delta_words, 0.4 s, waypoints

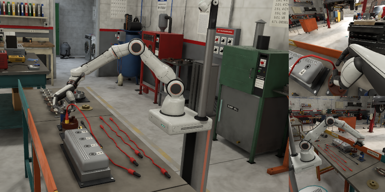R -420 588 1647, 32 79 -52, -84 -1 -54, 8, tips 26 43 155, 26 80 158, 9 64 89, -14 61 79, -32 59 72. Base. Camera 1622, 2 26 96, 100 -6 0

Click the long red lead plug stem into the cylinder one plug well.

R right 21 up 99 near 19 tipright 1 open 11t499496500i498513499m499498514r500497508l501497508 B500500500
